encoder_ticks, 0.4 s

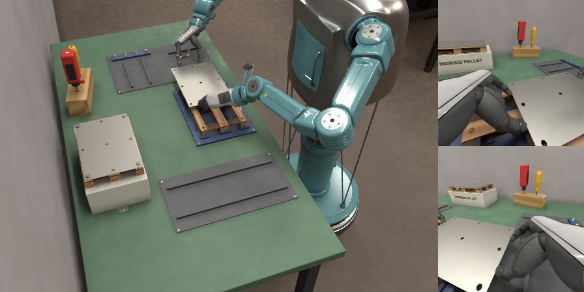R joints 66 73 -79 112 75 -22 54, 496 -230 56, 1 66 -75, 100 -1 0, 40, tips 13 9 124, 14 85 126, 6 44 72. L joints 70 43 -84 116 28 -45 105, 498 26 57, 2 -67 -74, -100 -1 -1, 42, tips 13 -8 125, 14 -85 125, 7 -44 72. Torso joints 291. Base. Camera 864 1145 1016, -24 -67 -70, -94 33 0
2795,2883,1152,3328,2904,1800,2661,40,13,9,124,14,85,126,6,44,72,2842,2534,1095,3371,2362,1539,3246,42,13,-8,125,14,-85,125,7,-44,72,291,0,0,2048

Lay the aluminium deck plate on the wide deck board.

2769,2785,1183,3396,2605,1709,2966,40,15,10,124,16,85,125,6,44,72,2854,2679,1079,3410,2429,1641,3179,41,15,-8,125,15,-84,126,7,-44,72,291,0,0,2048
